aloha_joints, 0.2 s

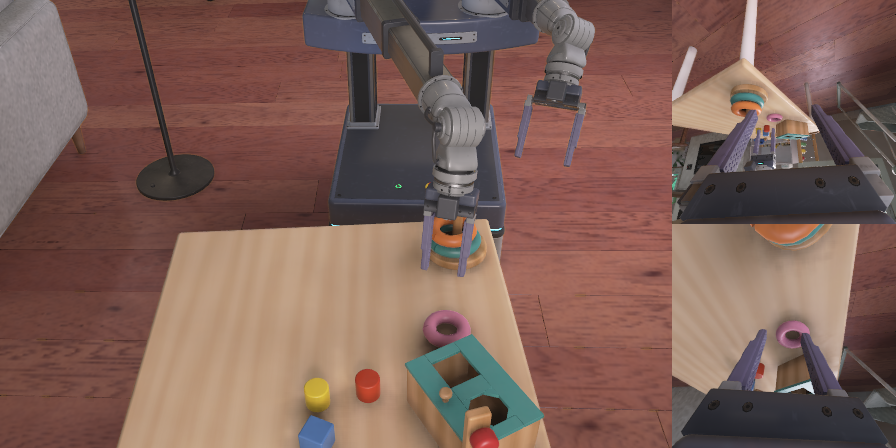R joints -17 196 225 -9 -76 31, 901 55 95, 28 -8 -96, 23 97 -1, 51. L joints 16 12 42 27 -57 -43, 638 243 146, 63 -22 -74, 32 95 0, 80. Torso joints 334. Camera 1775 17 877, -78 -12 -62, -11 99 -6
[0.278, 0.012, 0.042, 0.474, -0.988, -0.749, 1.00, -0.301, 0.196, 0.225, -0.162, -1.322, 0.548, 0.63, 0.334]

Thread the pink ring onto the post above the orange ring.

[0.278, 0.012, 0.042, 0.474, -0.988, -0.749, 1.00, -0.316, 0.206, 0.235, -0.220, -1.269, 0.628, 1.00, 0.334]
